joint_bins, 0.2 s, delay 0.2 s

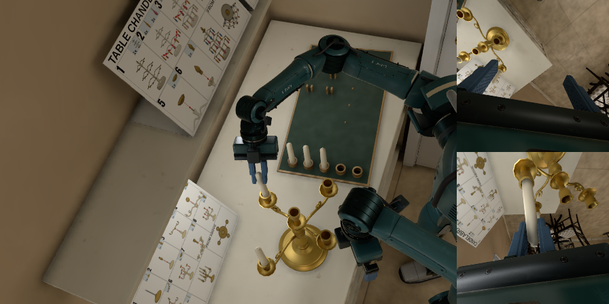R joints 105 45 -89 78 -65 80 143, 559 -193 400, 16 46 -87, -95 32 0, 17. L joints 153 21 -120 78 -35 102 -133, 398 122 582, 0 0 -100, 0 100 0, 110. Torso joints 495. Base. Camera 525 443 1626, 7 -52 -85, -95 22 -21

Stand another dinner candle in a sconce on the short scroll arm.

126 129 128 129 127 126 128 0 128 128 128 128 128 128 128 255 128 128 128 128
